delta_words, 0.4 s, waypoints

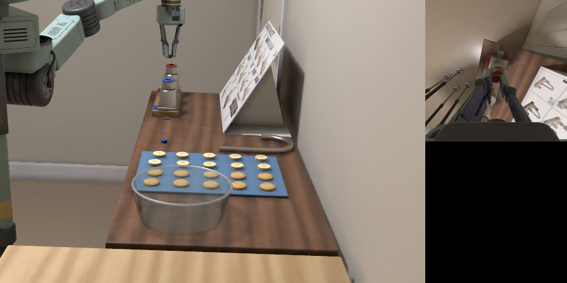R -122 406 2051, 0 100 -1, 96 0 27, 14. Base. Camera 558, 2 33 94, 100 -5 0

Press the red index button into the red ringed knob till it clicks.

R right 2 down 12 away 11 tipaway 1 close 3 B500500500
